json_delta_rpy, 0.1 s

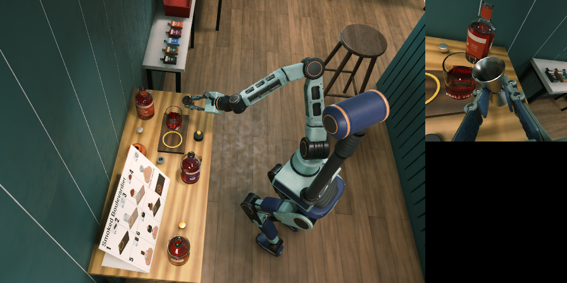R 625 194 984, 83 18 -53, 48 -71 51, 26. Base. Camera -99 1011 2330, 31 -45 -84, -75 -65 7

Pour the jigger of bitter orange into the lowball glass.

{"arm": {"position": {"x": -6.4, "y": -4.1, "z": -6.6}, "rotation": {"roll": 3.4, "pitch": 0.8, "yaw": -1.9}, "grip": 0.00}}
